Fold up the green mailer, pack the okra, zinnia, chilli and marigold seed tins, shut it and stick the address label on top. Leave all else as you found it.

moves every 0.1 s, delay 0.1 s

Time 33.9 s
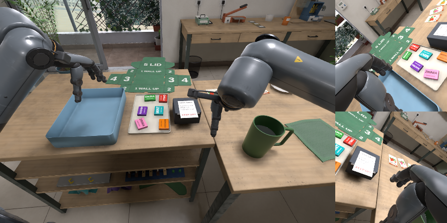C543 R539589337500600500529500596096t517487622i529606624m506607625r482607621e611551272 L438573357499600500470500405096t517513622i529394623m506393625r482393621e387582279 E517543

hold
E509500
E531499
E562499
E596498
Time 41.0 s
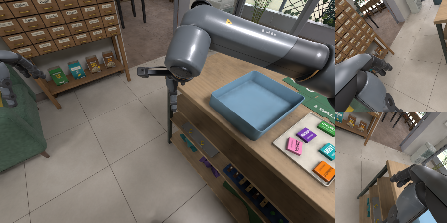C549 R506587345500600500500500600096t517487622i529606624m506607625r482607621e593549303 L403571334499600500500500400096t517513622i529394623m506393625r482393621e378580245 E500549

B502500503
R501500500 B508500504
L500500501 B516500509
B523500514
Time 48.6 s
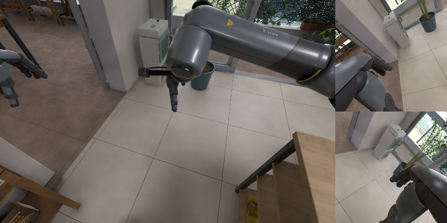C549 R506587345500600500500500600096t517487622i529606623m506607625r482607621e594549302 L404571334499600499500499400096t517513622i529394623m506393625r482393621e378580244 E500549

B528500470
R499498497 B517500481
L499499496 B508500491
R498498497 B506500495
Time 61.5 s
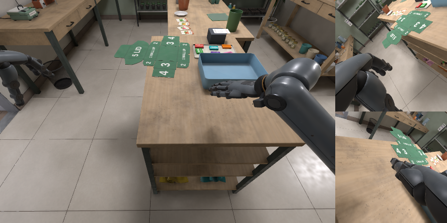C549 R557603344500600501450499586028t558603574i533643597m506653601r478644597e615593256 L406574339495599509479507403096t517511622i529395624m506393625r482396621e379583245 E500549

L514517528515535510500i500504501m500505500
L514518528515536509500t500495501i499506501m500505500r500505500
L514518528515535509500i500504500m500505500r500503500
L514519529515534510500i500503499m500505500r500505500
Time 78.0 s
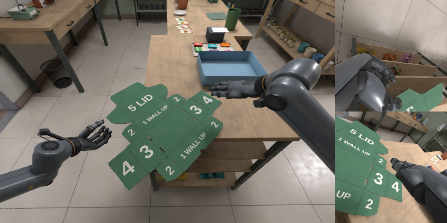C549 R557603344500600501450499586028t558603574i533643597m506653601r478644597e615593255 L433634346551501586508400496033t517478623i526428624m506428624r485428621e374566237 E500549

hold
R500498500 L500498500
R500493500e500493500 L500493500e500495499
R500486500e500485500 L500486500e500488499
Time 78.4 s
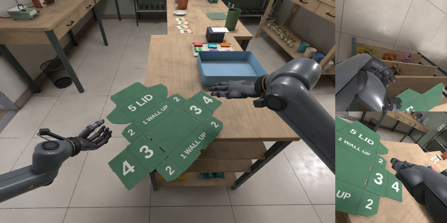C549 R557603344500600501450499586028t558603574i533643597m506653601r478644597e615593256 L433634346551500586508400496033t517478623i526428624m506428624r485428621e374566238 E500549

R500479500e500480500 L501479499e500481500
R500475499e500478502 L500475499e499475500
R500475500e500478502 L500475500e499475501
R500478500e500479501 L500478500e500478501
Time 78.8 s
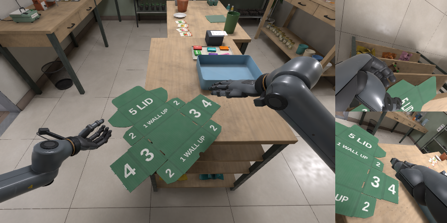C549 R557601344500600501450499586028t558603574i533643597m506653601r478644597e615591256 L433632346551500586508400496033t517478623i526428624m506428624r485428621e373564237 E500549

R500480500e500479500 L500480500e500480500
R500480500e500480499 L500481500e500481500
R500479500e500479500 L500480500e500480500
R500479500e500479500 L500479500e500479500
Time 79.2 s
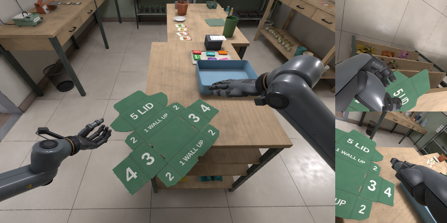C549 R557601344500600501450499586028t558603574i533643597m506653601r478644597e615591256 L433632346551500586508400496033t517478623i526428624m506428624r485428621e373564237 E500549

R500480500e500479500 L500480500e500480500
R500480500e500480500 L500480500e500480500
R500482500e500481499 L500481499e500482499
R500486500e499482497 L500485500e501486499
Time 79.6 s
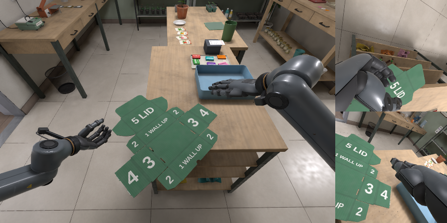C549 R557601344500600501450499586028t558603574i533643597m506653601r478644597e615592256 L433632346551500586508400496033t517478623i526428624m506428624r485428621e373565237 E500549

R500493500e499489497 L500493500e501494500
Le501500500
hold
hold
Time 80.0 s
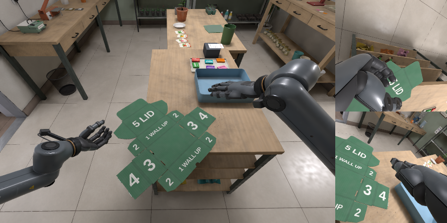C549 R557604344500600501450499586028t558603574i533643597m506653601r478644597e615593256 L433634346551500586508400496033t517478623i526428624m506428624r485428621e374567237 E500549

hold
R496508503 L513499499490492495500t500502500i500499500m500499500r500499500e498483520
R492518507 L524500498480484489500e499475536
R491524511 L528502498473480487500t500503500i500498500m500498500r500498500e502481538
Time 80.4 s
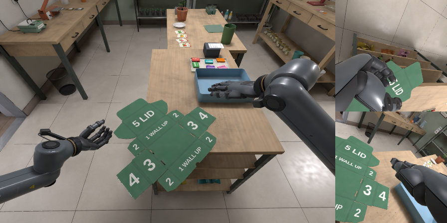C549 R556604345500600501450499586028t558603574i533643597m506653601r478644597e615593256 L435634346547503588504400501033t517478623i526428624m506428624r485428621e374565241 E500549

R491525512 L530504498470478486500t500501500
R489524511 L531504496469478486500t500502500i500497500m500497500r500497500
R488524510 L530503496469478486500i500499500m500499500r500498500
R488525510 L530502497469478485500t500503500i500497500m500497500r500497500
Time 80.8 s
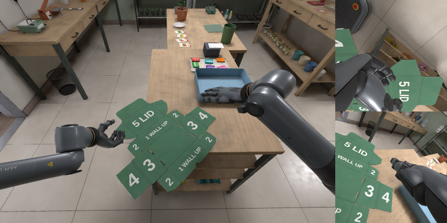C549 R552615349500600500450499586028t558603574i533643597m506653601r478644597e611597258 L445636345522534591479410538038t517480623i526426624m506426624r485426621e375561255 E500549

R489525510 L531502499469478485500t500502500i500499500m500499500r500499500
R490525510 L530502500470478485500t500503500i500497500m500497500r500497500
R490524510 L528502500470478485500t500501500i500499500m500499500r500499500
R489523509 L527503500476475488500t500503500i500497500m500497500r500497500
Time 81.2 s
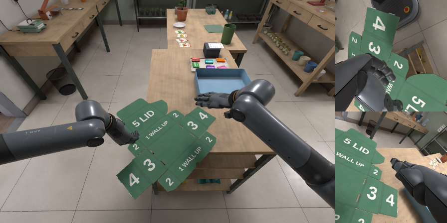C549 R547626353500600500450500586028t558603574i533643597m506653601r478644597e607600260 L458639343506569572446441560042t517483623i526424624m506424624r485423621e381565270 E500549

R490522509501502500500 L527504499483471493500t500501500i500499500m500499500r500499500
R490522509502503501500 L527504498487468497500t500503500i500497500m500497500r500497500
R491521508 L527504499489468498500t500501500i500499500m500499500r500499500
R491521508501502501500 L526504499489468498500t500503500i500497500m500497500r500497500
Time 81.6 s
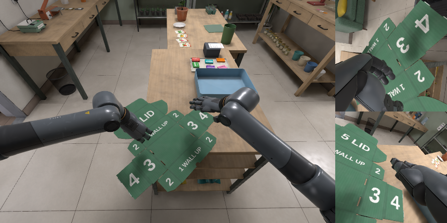C549 R543636358499600502452498588028t558603574i533643597m506653601r478644597e603604262 L469641343490586549417465544047t517485623i526422624m506421624r485421621e388573279 E500549

R491521509502503501500 L525504500489468498500t500501500i500499500m500499500r500499500
R491521509 L524504500489467498500t500503500i500497500m500497500r500497500
R491521508501502500500 L524505500489467498500t500501500i500499500m500499500r500499500
R491520508501503500500 L524505500489468498500t500504500i500497500m500497500r500497500
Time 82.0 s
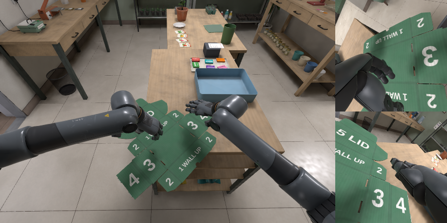C549 R538646362498600503455496589028t558603574i533643597m506653601r478644597e596609264 L480643342472594522404472500052t516487623i527419624m506418624r484418621e398583286 E500549

R491521508502503501500 L524504500489468498500t500501500i500499500m500499500r500499500
R491521508502502501500 L523506500489468498500t500504500i500497500m500497500r500497500
R492522507501502501500 L521509500489468498500
R495522505 L519514500492477499500
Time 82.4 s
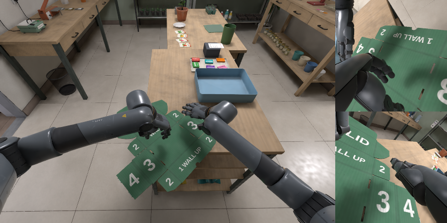C549 R534655366497600505458494591028t558603574i533643597m506653601r478644597e591612265 L490646341471595492413471461057t516490623i527416624m506416624r484416621e408590289 E500549

R497524503501501500500 L517519500497490499500
R498525501 L516523499
R499525500 L515526499
R499518500 L510520499
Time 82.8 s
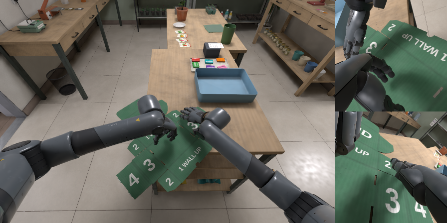C549 R533665367497600506460494591028t558603574i533643597m506653601r478644597e588614264 L497653341474595483419469449060t516492623i527415624m506415624r484415621e414594290 E500549

R500508500 L504508500
hold
hold
hold
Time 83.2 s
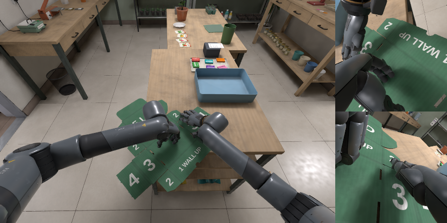C549 R533669367497600506460493591028t558603574i533643597m506653601r478644597e586615264 L499658341474595483419469450060t516492623i527415624m506415624r484415621e417596290 E500549

R501501500 L500501500
R500502499
R500502498
R500502497500499500500 L499502499
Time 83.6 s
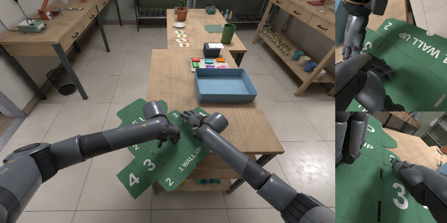C549 R533670366497600506460493591028t558603574i533643597m506653601r478644597e586615263 L499659341475595484419470450060t516492623i527416624m506415624r484415621e417596290 E500549

R501503496
R501503495500499500500
R502503494499499500500 L500502500i500499501
R502502494499498499500m500500501
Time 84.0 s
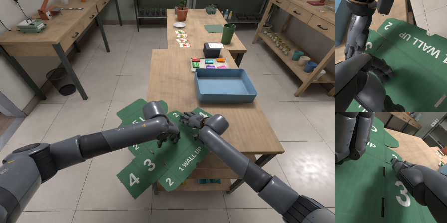C549 R534671365497600506458493591029t558603574i533643596m506654600r478644596e588615262 L500659341475595484419470449060t516492623i527416624m506415624r484415621e417597290 E500549

R505502494m500500501r500499501
R509503494m500499502r500499502 Li500498500
R514503492498500500500 Li500497500
R518502491i500499501m500496504
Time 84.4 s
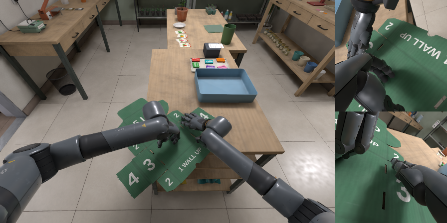C549 R537671362497600506457493590030t558603574i533644595m506656598r478645596e591614260 L500659341475596484419470450060t516492623i527416625m506415624r484415621e417597290 E500549

R521503489m500495505r500499501
R522503487498501499500m500495506r500498502 Li500497500
R523503484497500499500i500499501m500496506
R522503483497499499500
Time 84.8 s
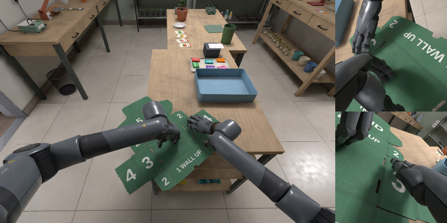C549 R544671358498600506456494590030t558603574i533643596m506656598r478645597e595613256 L500659341475596484419470450060t516492623i527416625m506415624r484415621e417597290 E500549

R522504481497499499500i500499501m500495506
R522503481496499499500 L499502501
R521503480496498499500i500499501
R519504480496498499500
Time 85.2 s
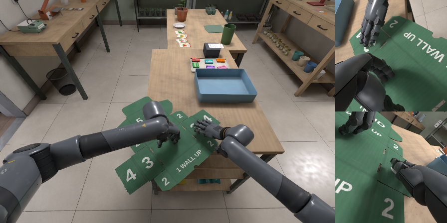C549 R553670350498600504454495589030t558603574i533643596m506656598r478644597e603609249 L500659341475595484419470450060t516492623i527415625m506415624r484415621e417597290 E500549

R517504480496498498500i500499501m500493507 Li500497499
R515504481496498498500m500493508
R512504483496497499500m500491510
R510504485496498499500
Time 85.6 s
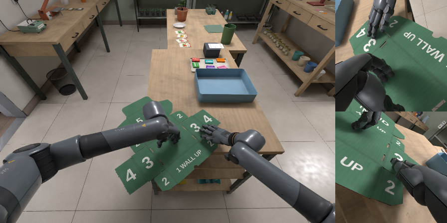C549 R559670342499600503450497587030t558603574i533643596m506656598r478644597e609604243 L500659341475595484419470450060t516492623i527415624m506415624r484415621e417597290 E500549

R507504489m500491510
R504505494m500490511
Rm500489511 Li500498501
Rm500489512
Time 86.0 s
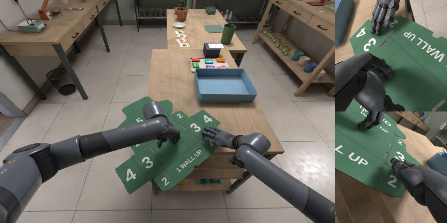C549 R561670339499600503449497586029t558603574i533642597m506655599r478644597e611602240 L500659341475595484419470450060t516492623i527415624m506415624r484415621e417597290 E500549

Ri500499501m500488512
R501495499i500499501
R499482501m500488512
R489474514491501495500i500501500m500490510r500500499
R475472532483503491500i500501499m500498502r500501499 L499502500
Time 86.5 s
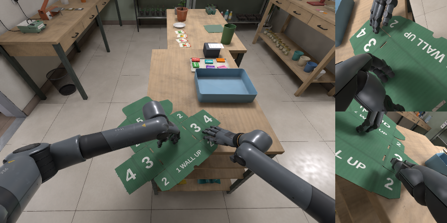C549 R559664341501600497450503586023t558603574i533642597m506644610r478643598e612601244 L499658341475595484419470450060t516492623i527415625m506415624r484415621e416596290 E500549

R465472544478505489500m500507493
R462473545477505489500m500509491
R464474543478505488500i500499500
R465475542478505488500i500499500m500504496
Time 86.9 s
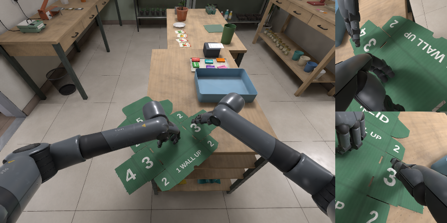C549 R545652358516592465460539583026t558603574i533640600m506651603r478644597e596599279 L500658341475595484419470450060t516492623i527415625m506415624r484415621e416596290 E500549

R474489530485503492500
R488509514494501497500i501504495
R499516503
hold
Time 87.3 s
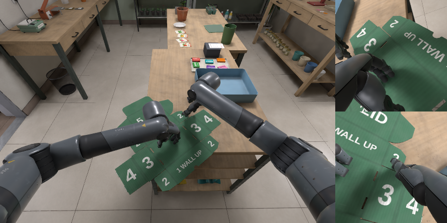C549 R538652365521584451466554577026t558603574i533638602m506653601r478644597e583595293 L500658341475596484419470450061t516492623i527414625m506415624r484415621e417596290 E500549

hold
R500501501501500500500
Li500498499
R500501501
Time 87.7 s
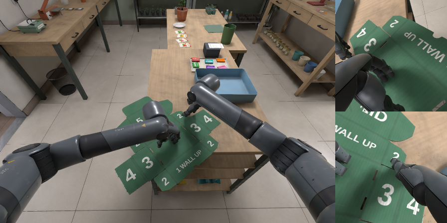C549 R538653365521585452466553578027t558603574i533640601m506653601r478644597e582595293 L500658341475595484419470450060t516492623i527415625m506415624r484415621e417596290 E500549

R500502502
R499503501
R499504499
R500504497 Li500499501
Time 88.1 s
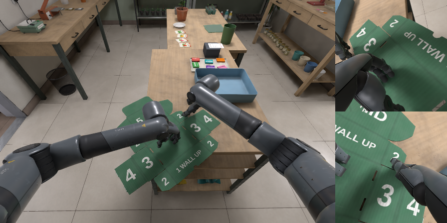C549 R538654365521585452466553578027t558603574i533640601m506653601r478644597e582596293 L500659341475595484419470450061t516492623i527415624m506415624r484415621e417596290 E500549

R501503496500499500500
R501504495
R501503495499498500500
R504503494m500498503
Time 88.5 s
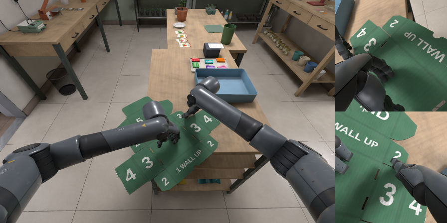C549 R538655364521586453465552578028t558603574i533640601m506655599r478644597e582596292 L500659341475595484419470450060t516492623i527415625m506415624r484415621e416596290 E500549

R508504493500499500500m500497504
R513504491501500500500m500496505
R516504490500500500500m500495506
R518504488500500500500
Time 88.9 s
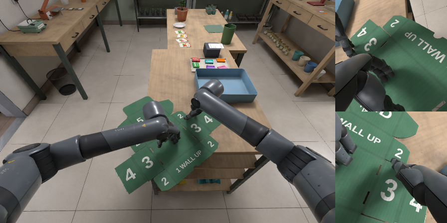C549 R542656361521587455463550579028t558603574i533640601m506656598r478644597e587598288 L500658341475595484419470450060t516492623i527415625m506415624r484415621e417597290 E500549

R519504485500500501500
R520505483501499501500m500495506
R520505482501499500500m500494507 Li500499500
R520504482500499500500
